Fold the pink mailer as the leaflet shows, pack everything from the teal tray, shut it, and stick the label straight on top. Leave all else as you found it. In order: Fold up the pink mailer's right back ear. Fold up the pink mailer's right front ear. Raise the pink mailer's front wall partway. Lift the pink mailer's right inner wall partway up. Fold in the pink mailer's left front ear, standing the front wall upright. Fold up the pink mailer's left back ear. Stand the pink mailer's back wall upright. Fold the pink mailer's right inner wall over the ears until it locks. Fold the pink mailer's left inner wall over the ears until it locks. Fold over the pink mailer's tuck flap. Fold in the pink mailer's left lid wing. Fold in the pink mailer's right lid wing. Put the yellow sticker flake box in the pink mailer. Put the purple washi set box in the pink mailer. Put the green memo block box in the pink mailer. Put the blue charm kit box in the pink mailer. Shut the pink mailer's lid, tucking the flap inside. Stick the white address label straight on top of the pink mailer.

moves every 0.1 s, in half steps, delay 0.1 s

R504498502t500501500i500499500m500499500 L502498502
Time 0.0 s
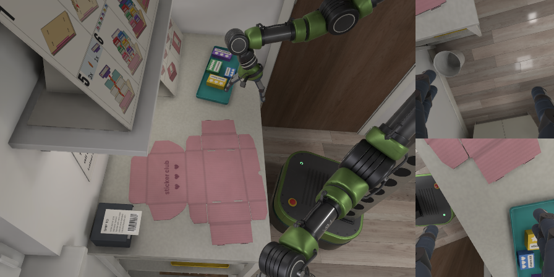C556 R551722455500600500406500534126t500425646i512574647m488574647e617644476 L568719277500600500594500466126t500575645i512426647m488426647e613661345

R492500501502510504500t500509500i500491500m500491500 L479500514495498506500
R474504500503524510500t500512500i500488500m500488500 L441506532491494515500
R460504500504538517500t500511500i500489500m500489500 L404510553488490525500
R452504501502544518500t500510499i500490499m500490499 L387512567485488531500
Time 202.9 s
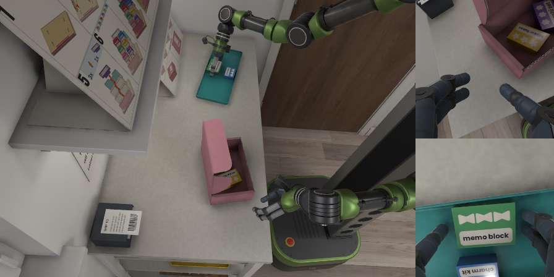C556 R524749520490600503528500596101t500440645i512558647m488558647e597667483 L559726340436577506546532583041t500529646i512472647m488471647e670685341

Ri500495500
Rt500506500i500495500m500496500
Rt500506500i500495500m500496500
Rt500506500i500495500m500496500
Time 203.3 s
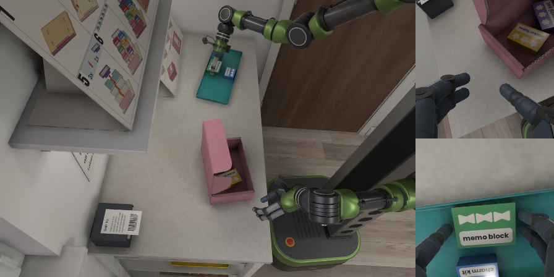C556 R524749520490600503528500596089t500448645i512553647m488554647e597667483 L559726340436577506546532583041t500529646i512472647m488471647e670685341

Rt500506500i500495500m500496500
Rt500506500i500495500m500496500
Rt500506500i500495500m500495500
Rt500500501i500499500m500495500
Rt500501500m500499500
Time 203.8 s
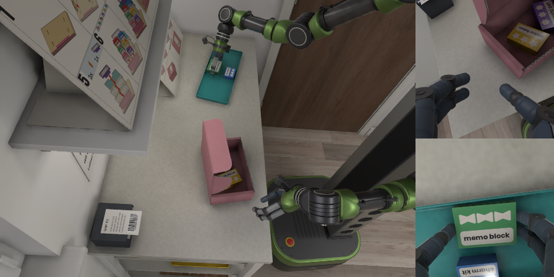C556 R524749520490600503528500596078t500453646i512549647m488548647e597667483 L559726340436577506546532583041t500529646i512472647m488471647e670685341

Rt500506500i500496500m500497500
Rt500511499i500493500m500495500
Rt500512499i500491500m500493500
hold
Rt500511499i500490500m500491500
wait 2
R502488498
R502476498
R502456498
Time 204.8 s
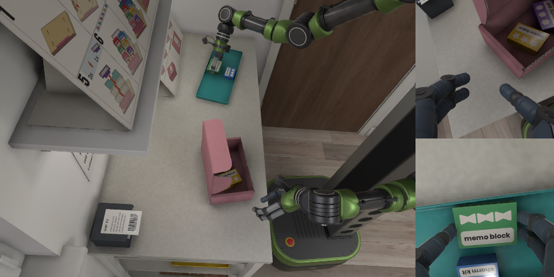C556 R524749520490600503528500596076t500456645i512548647m488549647e598667483 L559726340436577506546532583041t500529646i512472647m488471647e670685341

R501442492500502502500
R492442459500504502500
R482452420502504500500
R479464383504502502500
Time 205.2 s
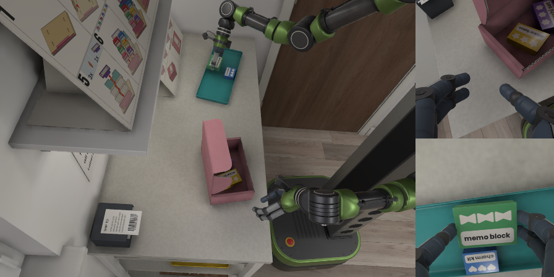C556 R523742519490599503529500596076t500456645i512548647m488549647e600670481 L559726340436577506546532583041t500529646i512472647m488471647e670685341

R483472364506496503500
R494478357508494505500
R502478356507490507500
R512478356507490509500
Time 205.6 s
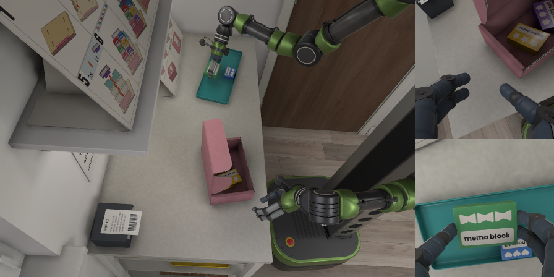C556 R520737499489599506528498596076t500456645i512548647m488549647e605676469 L559726340436577506546532583041t500529646i512472647m488471647e670685341

R518476357507488509500
R526474360505488509500
R531472362505488509500
R539468363503488510500
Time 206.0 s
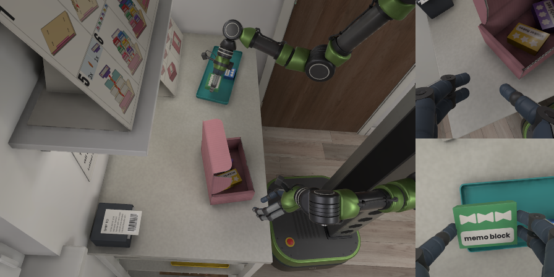C556 R522733476484598510522494597076t500456645i512548647m488549647e615682457 L559726340436577506546532583041t500529646i512472647m488471647e670685341

R545466366503486510500
R551464368503486510500
R554464373501486510500
R560464375499486510500
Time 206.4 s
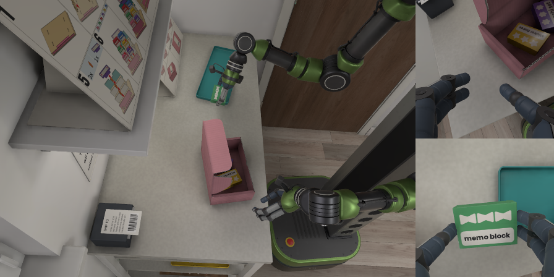C556 R528728455478597511516493599076t500456645i512548647m488549647e627685449 L559726339436577506546532583041t500529646i512472647m488471647e670685341

R562464375497484510500
R566464376497484508500
R566466376497482506500
R566472376495482506500
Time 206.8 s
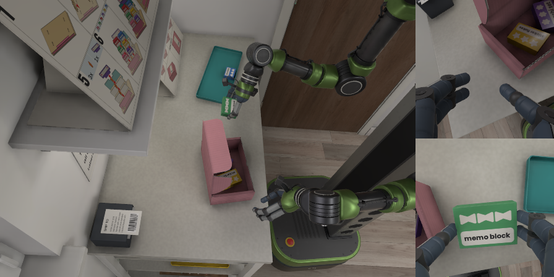C556 R538722434472596509508493599076t500456645i512548647m488549647e639686447 L559726339436577506546532583041t500529646i512472647m488471647e670685341

R562478375494480503500
R554492373492480499500
R543508369492480495500
R525526368493480491500
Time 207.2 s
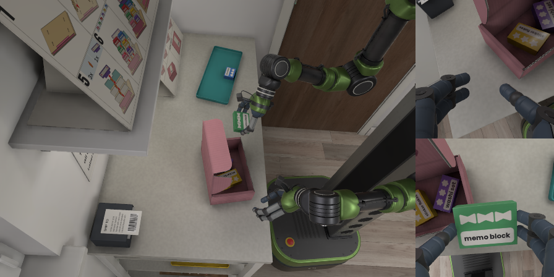C556 R547719414469595504498495600076t500456645i512548647m488549647e646686447 L559726339436577506546532583041t500529646i512472647m488471647e670685341

R504544370493482487500
R484558376496486482500
R467566382498488478500
R451570387500490476500
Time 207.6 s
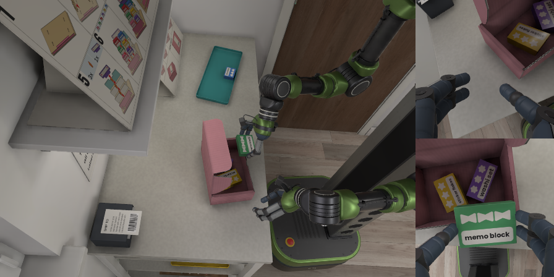C556 R550724393475597498487499599076t500456645i512548647m488549647e639686445 L559726339436577506546532583041t500529646i512472647m488471647e670685341

R443570398502492476500
R457566428502496482500
R476558461
R493548487
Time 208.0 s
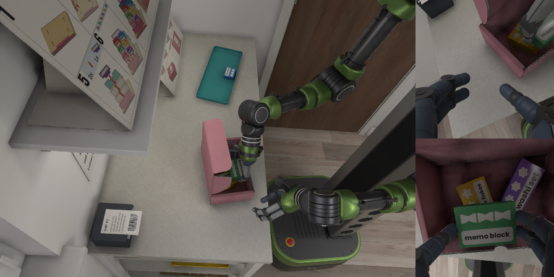C556 R542736376488599499483499599076t500456645i512548647m488549647e621684435 L559726339436577506546532583041t500529646i512472647m488471647e670685341

R500534500
R502520502
hold
hold
